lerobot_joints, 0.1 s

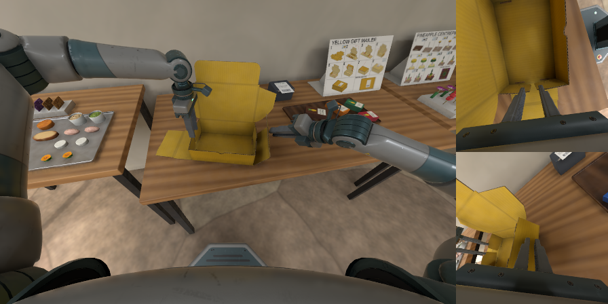R joints 51 62 -56 137 -131 57 -86, 573 -188 112, 63 48 -61, -8 -74 -67, 13. L joints 104 32 -109 102 100 -77 -29, 603 147 90, 0 0 -100, -99 10 0, 36. Torso joints 602. Base. Head 0 51. Camera 128 -2 541, 62 0 -78, 0 -100 0
{"right_j1.pos": 51.2, "right_j2.pos": 62.4, "right_j3.pos": -55.8, "right_j4.pos": 136.9, "right_j5.pos": -131.2, "right_j6.pos": 56.7, "right_j7.pos": -86.1, "right_grip.pos": 10, "left_j1.pos": 104.1, "left_j2.pos": 31.6, "left_j3.pos": -108.5, "left_j4.pos": 101.6, "left_j5.pos": 99.6, "left_j6.pos": -77.0, "left_j7.pos": -29.0, "left_grip.pos": 28, "t1.pos": 601.7, "forward.pos": 0.0, "left.pos": 0.0, "turn_left.pos": 0.0, "pan.pos": 0.0, "tilt.pos": 51.3}

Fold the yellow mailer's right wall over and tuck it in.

{"right_j1.pos": 52.8, "right_j2.pos": 56.2, "right_j3.pos": -55.5, "right_j4.pos": 137.2, "right_j5.pos": -133.5, "right_j6.pos": 60.7, "right_j7.pos": -82.1, "right_grip.pos": 38, "left_j1.pos": 103.4, "left_j2.pos": 31.5, "left_j3.pos": -108.8, "left_j4.pos": 101.2, "left_j5.pos": 99.4, "left_j6.pos": -76.6, "left_j7.pos": -29.2, "left_grip.pos": 29, "t1.pos": 601.1, "forward.pos": -0.1, "left.pos": 0.0, "turn_left.pos": 0.0, "pan.pos": 0.1, "tilt.pos": 51.3}
